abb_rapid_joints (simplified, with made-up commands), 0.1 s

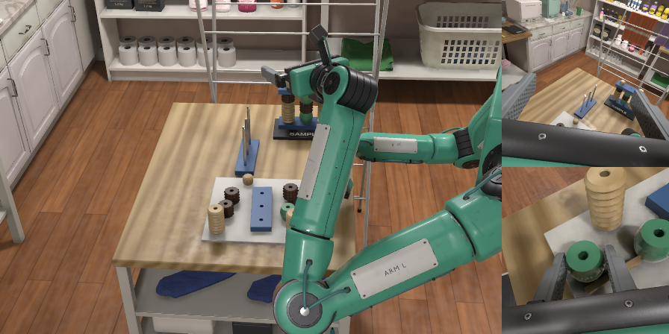R joints 16 27 -31 105 -106 67 -53, 513 -54 29, 8 81 -58, 99 -11 -1, 43. L joints 63 36 -24 134 -121 77 32, 523 105 536, 71 -67 -20, -68 -73 2, 110. Torso joints 723. Base. Camera 136 1229 1135, 32 -75 -58, -93 -38 -3
T_ROB_R: MoveAbsJ [16.4,27.1,-31.0,104.5,-105.8,67.2,-52.6], v10, fine, tool0;
T_ROB_R: g_MoveTo 43.0;
T_ROB_L: MoveAbsJ [63.3,35.6,-23.5,134.0,-121.1,76.7,32.4], v10, fine, tool0;
T_ROB_L: g_MoveTo 110.0;
Set_torso [723.2];
Set_base [0.0,0.0,0.0];

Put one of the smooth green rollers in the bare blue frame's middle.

T_ROB_R: g_MoveTo 29.2;
Set_base [0.1,0.1,0.0];
